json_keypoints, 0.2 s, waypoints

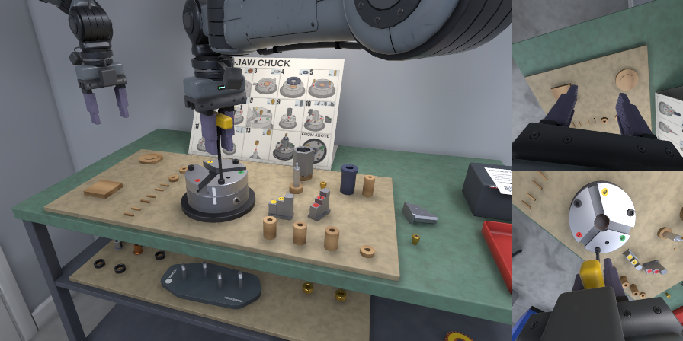R 208 -27 166, -1 0 -100, 83 -56 -1, 22. L 331 330 160, 0 0 -100, 91 -40 0, 62. Base. Camera -302 -285 382, 85 31 -43, 33 -94 -2
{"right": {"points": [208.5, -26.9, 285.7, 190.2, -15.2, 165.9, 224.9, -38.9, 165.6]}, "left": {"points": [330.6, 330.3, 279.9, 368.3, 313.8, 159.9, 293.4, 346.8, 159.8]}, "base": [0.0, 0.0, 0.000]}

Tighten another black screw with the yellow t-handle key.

{"right": {"points": [208.9, -27.3, 285.7, 194.2, -13.8, 166.0, 219.4, -40.4, 165.5]}, "left": {"points": [330.4, 330.3, 279.6, 368.0, 313.8, 159.7, 293.2, 346.9, 159.6]}, "base": [-0.1, 0.1, 0.000]}
